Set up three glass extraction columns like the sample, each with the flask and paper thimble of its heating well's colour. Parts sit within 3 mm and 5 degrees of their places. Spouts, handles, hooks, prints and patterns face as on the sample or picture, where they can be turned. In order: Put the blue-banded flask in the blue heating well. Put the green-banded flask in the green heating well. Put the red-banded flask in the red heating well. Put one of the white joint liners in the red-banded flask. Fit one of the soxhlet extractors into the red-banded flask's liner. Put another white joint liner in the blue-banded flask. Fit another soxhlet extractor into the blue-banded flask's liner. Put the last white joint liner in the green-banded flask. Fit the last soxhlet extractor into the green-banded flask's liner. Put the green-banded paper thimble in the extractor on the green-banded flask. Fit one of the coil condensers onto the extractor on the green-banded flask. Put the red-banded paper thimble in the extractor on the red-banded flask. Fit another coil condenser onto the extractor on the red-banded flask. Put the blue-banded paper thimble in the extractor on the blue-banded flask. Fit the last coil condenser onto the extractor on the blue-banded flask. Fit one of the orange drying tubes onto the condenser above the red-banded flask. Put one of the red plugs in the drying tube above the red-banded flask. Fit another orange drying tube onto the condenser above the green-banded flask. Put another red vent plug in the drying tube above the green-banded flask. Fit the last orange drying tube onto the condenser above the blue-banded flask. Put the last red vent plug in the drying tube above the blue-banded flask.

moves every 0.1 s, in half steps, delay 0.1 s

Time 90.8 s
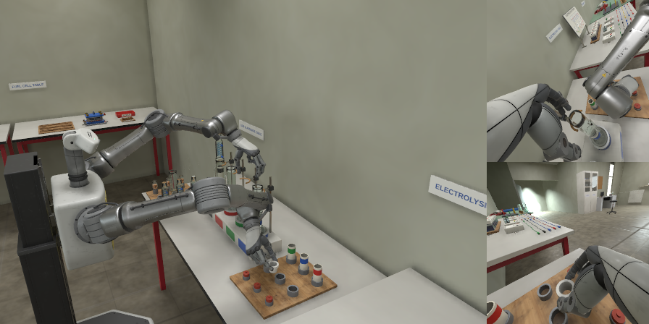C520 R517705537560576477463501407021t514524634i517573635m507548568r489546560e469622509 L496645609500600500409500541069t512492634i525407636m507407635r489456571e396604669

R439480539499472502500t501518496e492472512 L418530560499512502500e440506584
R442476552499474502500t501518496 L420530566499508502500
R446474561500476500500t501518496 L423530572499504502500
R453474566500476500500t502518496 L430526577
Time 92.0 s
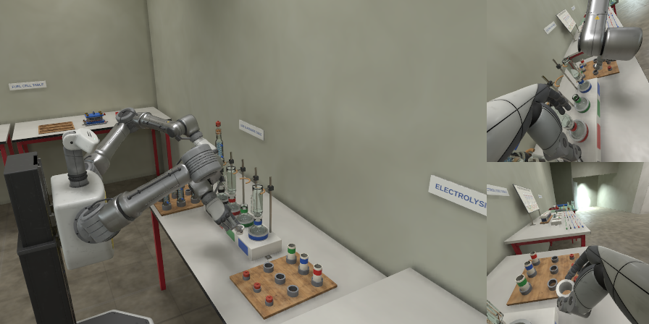C520 R489689577564577509515500401021t514524634i517573635m507548568r489546560e461605532 L454660657501600499411501545069t512492634i525407636m507407635r489456571e352612707

R492474576502478501500t502518496 L437520581
R500476578502480501500t502518496 L436522578
R507478579501480498500t502518496 L435522575
R513482579501480498500t502518496 L433522574502502501500
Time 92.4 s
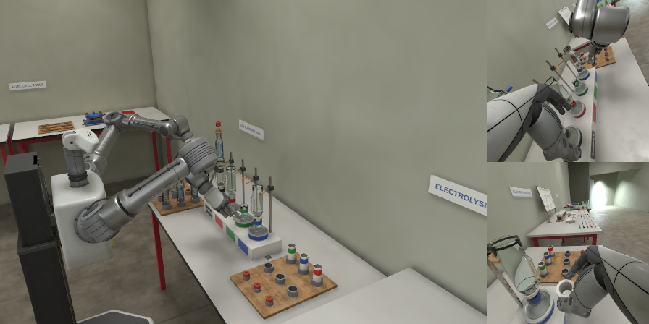C520 R487684595561577519530500405021t514524634i517573635m507548568r489546560e458602541 L440665675501600499411501545069t512492634i525407636m507407635r489456571e334617713

R515484578502482501500t502518496 L435522575e431514505
R518486578502482501500t502518496 L435520575
R522490575501482498500t502518496 L437518576500502500500
R522494569501484498500t502518496 L436518578
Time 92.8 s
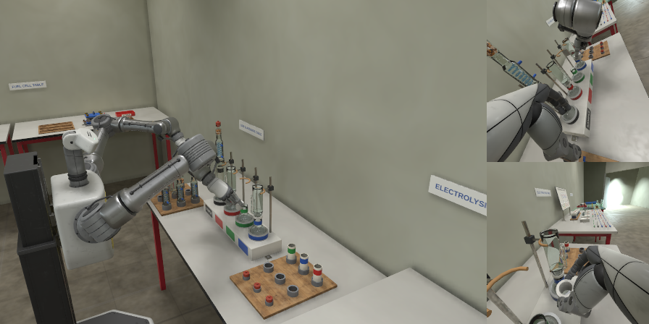C520 R491680614557577527543500410021t514524634i517573635m507548568r489546560e456603550 L426670692501600500411501546069t512492634i525407636m507407635r489456571e317620714

R520500556503486499500t502518496 L436518578
R516506541503486499500t502518496 L438516579
R509510522503490499500t502518496 L438518579501500503500
R504512506t502518496 L439520577
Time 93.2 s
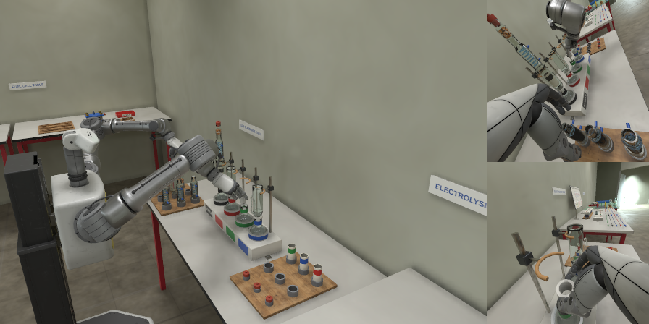C520 R495680627554577533552500415021t514524634i517573635m507548568r489546560e455606557 L412675710501600499411501546069t512492634i525407636m507407635r489456571e303624713

R501510498t502518496 L446522570
Rt502518496 L456522559502498501500
Rt502518496 L471522537
Rt502518496 L486522515
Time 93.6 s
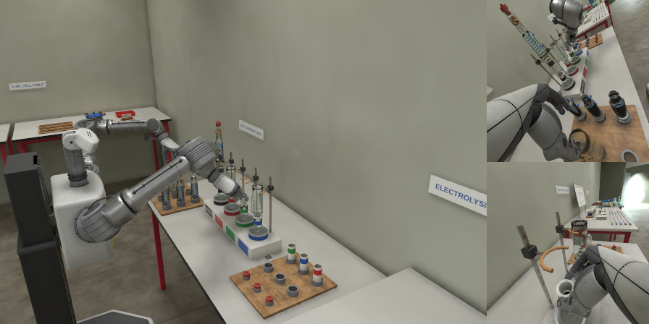C520 R495683629554577535554500416021t514524634i517573635m507548568r489546560e456607557 L400680725501600499411501546069t512492634i525407636m507407635r489456571e296625712

Rt502518496i502481494 L496514505
Rt502518496
Rt502518496
Rt502519496i503482495
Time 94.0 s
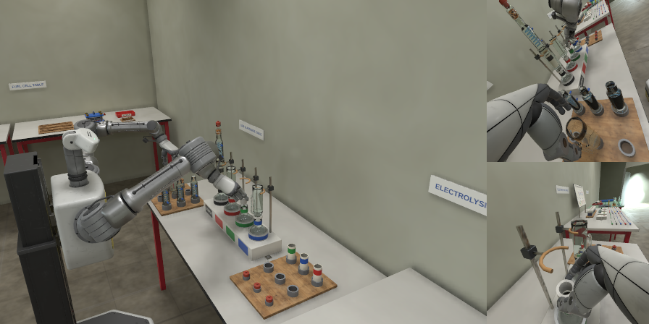C520 R495683628554577535554500416021t514523634i516573635m507548568r489546560e456607557 L398683728500600500411500546069t512492634i525407636m507407635r489456571e296626712

Rt502519496
Rt502519496
Rt502519496 L500498496
R500498496t502519496 L501496494
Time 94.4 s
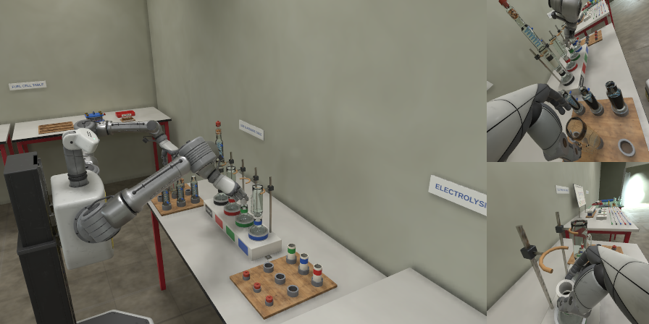C520 R495683628554577535554500416021t514524634i517573635m507548568r489546560e456607557 L398683728500600500411500546069t512492634i525407636m507407635r489456571e296626712

Rt502519496 L503496493
R500500496t502519496
Rt502519496
Rt502519496
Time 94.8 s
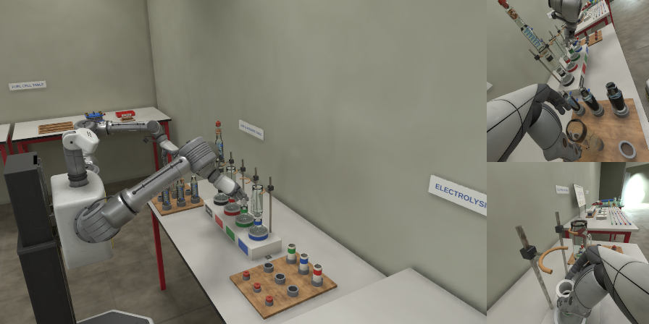C520 R495683628554577535554500416021t514523634i517573635m507548568r489546560e456608557 L399683727500600500411500546069t512492634i525407636m507407635r489456571e296626712

Rt502519496
Rt502519496 L499502497t500497500i500502500m500502500
R498506499t502519496 L498512499t501494500i500505500m500506500
R497514501498498499500t502519496 L496522498t501491500i500508500m500509500
R497520501t502519496 L498522499t502490500i500510500m500511500
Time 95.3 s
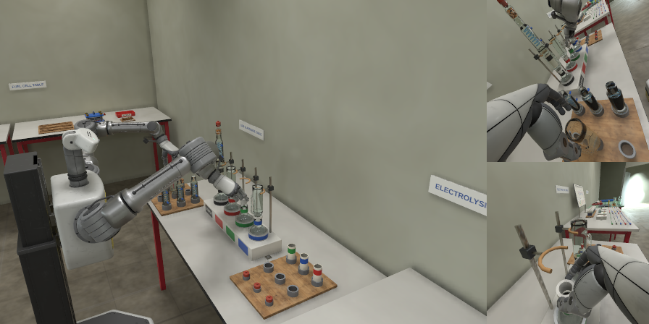C520 R495683628554577535554500416021t514523634i517573635m507548568r489546560e456608557 L399685727500600500411500546064t512490634i525409636m507409635r489456571e296626712

R498520499500500500500t502519496 L499516497t502490500i500511500m500511500
R501520498t502519496 L499506497t502490500i500511500m500511500
R502522496t501519496 Lt502491500i500511500m500507500
R499520497t502518496 L499498497t500503500i500502500m500500499
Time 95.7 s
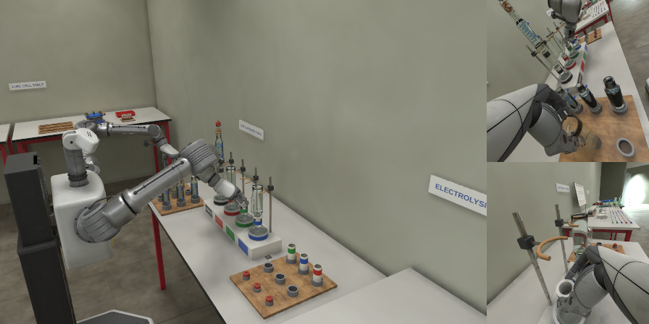C520 R495688628554577535554499416021t514524634i517573635m507548568r489546560e457611559 L398688728500600500411500546039t514478634i525423636m507423636r489456571e296627712

R499518497t501518496 Lt500493498i500503499m500504498r500500499
Rt502518496 Lt502481496i499507498m500509497r500500497
Rt502519496 Lt502479496i499508498
Rt502518496 Lt502480496i499510498m499510498r500500497
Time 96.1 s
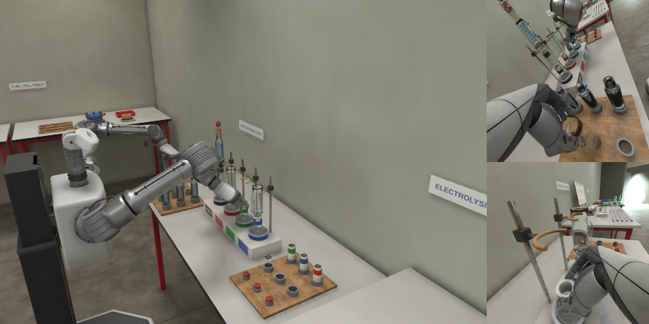C520 R495691628554577535554499416021t514524634i517573635m507548568r489546560e457612560 L398689728500600500411500546037t514478634i526425636m507424635r489456570e296627712

Rt502518496 Lt502481496m499511497r500500497
Rt502518496 Lt502481496r500500497
Rt502518496 Lt502480496r500500497
R499498497t502518496 Lt502480496r500499497
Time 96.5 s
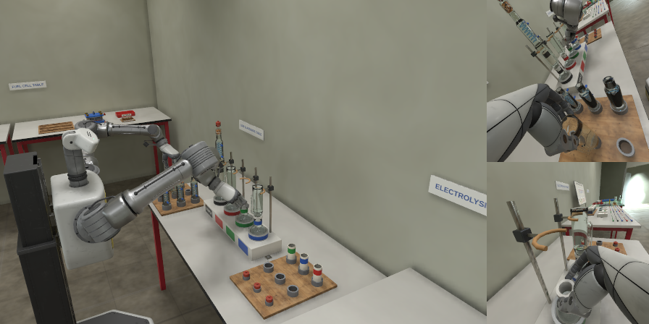C520 R495691628554577535554500416021t514524634i517573635m507548568r489546560e457612560 L398689728500600500411500546036t514477634i526425636m506424635r489456565e296627712

Rt502518496 Lt502480496r500499497
Rt502519496 Lt502480496r500499497
Rt502518496 Lt502480496r500499498
Rt502518496 Lt502480496
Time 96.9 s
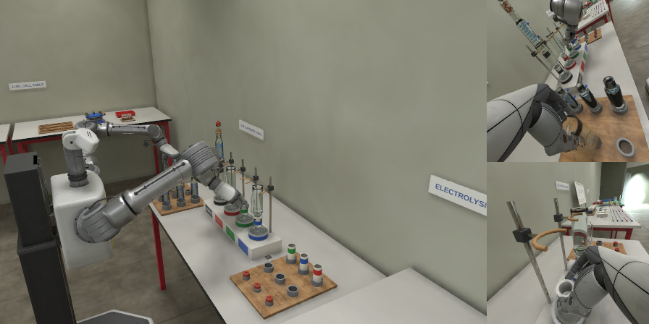C520 R495691628554577535554500416021t514524634i517573635m507548568r489546560e457612560 L398689728500600500411500546036t514477634i526425636m506424635r489455562e296627712

Rt502518496 Lt502480496r500498499
Rt502518496 Lt502480496
Rt502518496 Lt502480496
Rt502516497i502485496 L499496497t502480496
Rt501507499i501493499 L499488497t502480495
Rt500499500i500501500 L499476497t502480495
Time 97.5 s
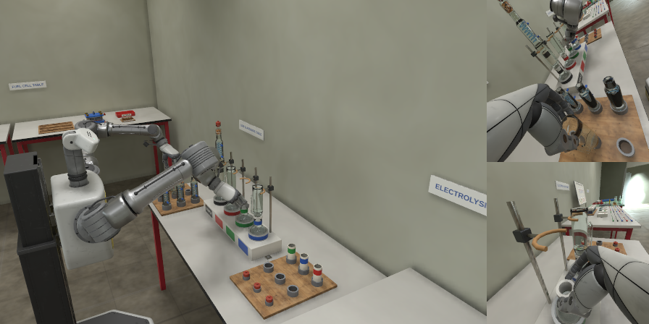C520 R495691628554577535554500416021t514523634i517573635m507548568r489546560e457612560 L398688728500600500411500546036t514477634i526425636m506424635r489453560e296627712

L499458497t502480495m500510497
R498498499t500499500 L500444496500498500500t502480496
R498492499t500499500i500500499 L503430493500494500500t502478494i498511497m500512496
R499482497t500498500i500502500 L507418486500490500500t502475493i498513496m500513495
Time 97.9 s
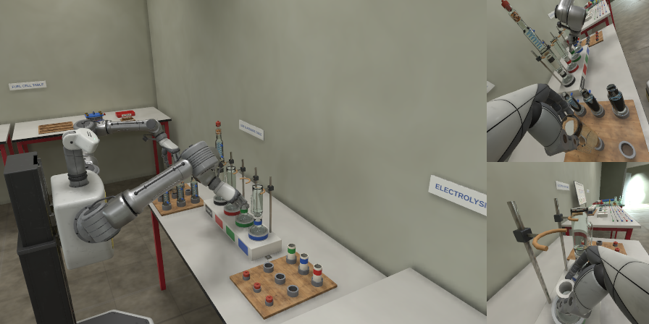C520 R495691628554577535554499416024t514522634i517575635m507548568r489546560e457612560 L399679727500600500411500545036t514477634i526425636m507424636r489453560e295626711

R500472496t499494500i500507500m500499502r500499502 L514408471500486500500t502472492i498514496m500514495
R498466495t499492500i500511500m500499506r500499505 L522404459500482500500t503472492
R491470482498500504500i500510500m500498508r500499506 L531406450500478500500t503472492
R483478467495500506500t500497500m499499508r500499506 L536410444500476500500t503472492
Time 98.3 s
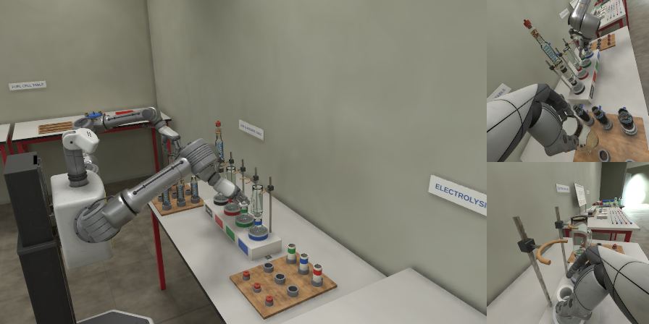C520 R495685628554577534555500416034t513515634i517584635m507547572r489545564e456609558 L402659721500600500406500534036t514477634i526426635m507424635r489453560e296623711

R474484448493498510500m499500506r500499505 L538414439500476500500t503472492
R469490432492496512500r500499504 L543420434500476500500t503472492e545476504
R472494420491496514500t500501500r500499503 L549428430500474500500t503472492
R480496413490494515500 L553434428500472500500t503472492
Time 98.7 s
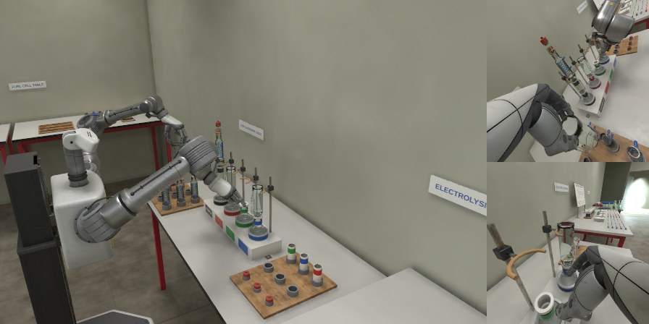C520 R489683616547583531556499417038t512513634i517588635m506547580r489544570e457604549 L412642708500600500401500515036t514477634i526426635m507424635r489453560e303619711

R499498411490490515500 L558444426500470500500t503472492
R517498410489486514500 L561452423500470500500t503472492
R536500415489486514500 L565460420498470499500t503472492e584464492
R550500424489486513500 L568466419501472498500t503472492e587460484
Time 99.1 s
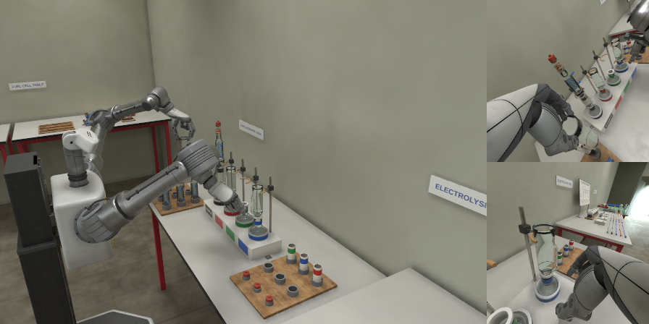C520 R490683597535589528563500423037t513514634i517588635m506547580r489543571e460601530 L425630692499600500400499493036t514477634i526426635m507424635r489453560e318613712

R563500435490486511500 L570474418501472498500t503472492e595462477
R570500443490486511500 L570478418500472500500t503472492e598464472
R574500447491488509500 L570480418500472500500t503472492e600462464
R577502451492490507500 L569478418501474498500t503472492e600462455
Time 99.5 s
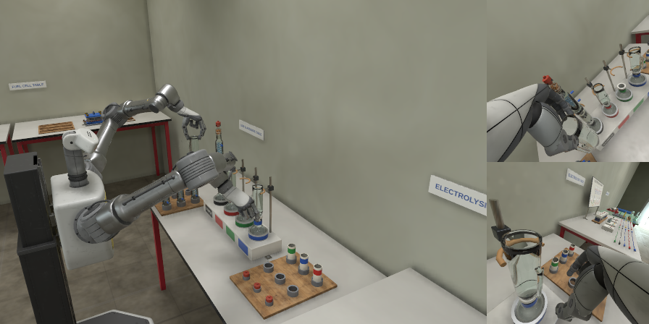C520 R505683582523594524572500431037t513514634i517588635m506547580r489543571e461604509 L442625673499600500405499469036t514477634i526426635m507424635r489453560e343602704

R579504456492492507500 L569478418501474498500t503472492e598464445
R581506461490492506500 L570478420500474500500t503472492e597464436
R581510466490492506500 L570476423500474500500t503472492e597466427
R581514470490490506500 L574476425501472498500t503472492e595470417
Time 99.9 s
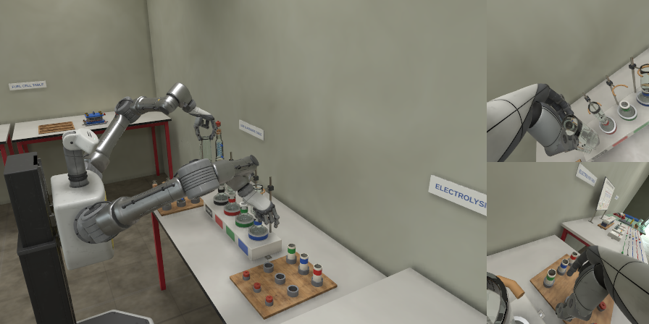C520 R521685574516597519576500435037t513514634i517588635m506547580r489543571e462608505 L456621657499600500412499453036t514477634i526426635m507424635r489453560e358596695

R578520476489486508500 L576476430501470498500t503472492e593474407
R572526484488480507500 L579476434501468498500t503472492e592480398
R555530496486476506500 L583478438501466498500t503472492e592488387
R538532505487474505500 L585482443501466498500t503472492e590500377
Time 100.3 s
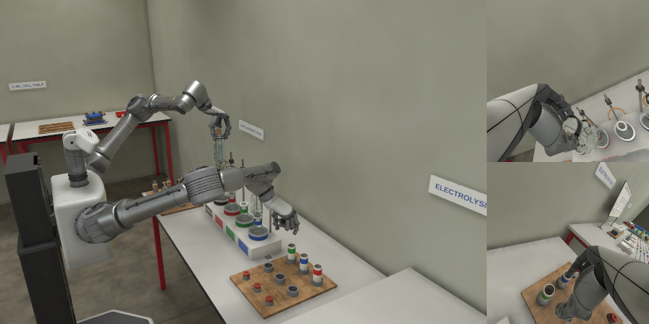C520 R538691569507599512583500445037t513514634i517588635m506547580r489543571e465614506 L474616642499600500425499433036t514477634i526426635m507424635r489453560e379589674

R523534511488474506500 L582494450501464498500t503472492e586514373
R514536513489474504500 L575506454501464498500t503472492e580532370
R507532512490476502500 L559528466502470496500t503472492e566540399
R501530512492480503500 L538548481502476496500t503472492e548542437
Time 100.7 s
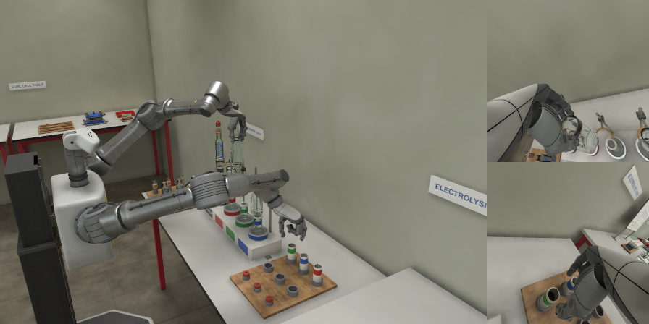C520 R543700570501600502593500464037t513514634i517588635m506547580r489543571e469621511 L493617630499600500448499415036t514477634i526426635m507424635r489453560e400593642

R497522510495486502500 L518546495501484498500t503472492e528532474
R497516505 L504534502t503472492e515520496
R497508501 L497516501t504472492
L496504500t504472492m499514496
